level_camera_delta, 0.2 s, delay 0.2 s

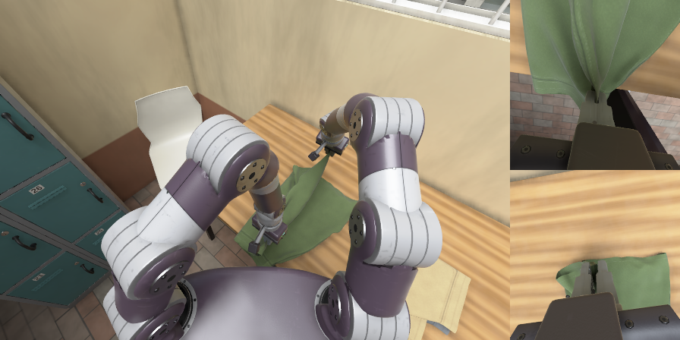R 284 620 556, 28 90 33, 78 -1 -63, 10. L 45 704 254, 4 100 -4, 76 -6 -65, 3. Base. Camera 1612, 0 80 60, 100 0 0

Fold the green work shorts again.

R486499509500497500496 L494500503500496500497 B499502486
